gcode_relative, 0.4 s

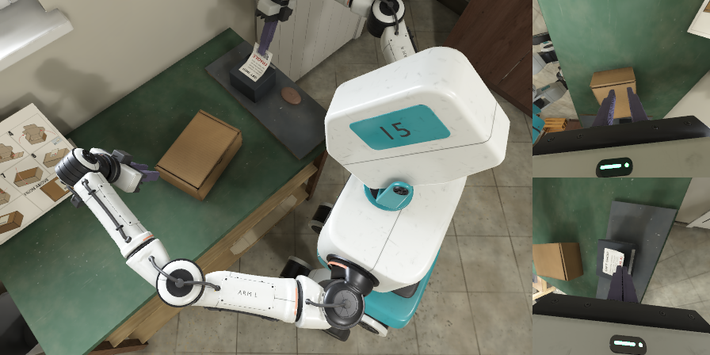R 587 -363 140, 8 40 -91, -18 -90 -40, 0. L 611 187 182, 0 -42 -91, 100 0 0, 28. Base. Camera 150 358 1052, 20 -34 -92, -86 -51 1

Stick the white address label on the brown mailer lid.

T1 G91 G1 X3.0 Y14.7 Z56.5 A0.0 B0.0 C0.0 S0.0
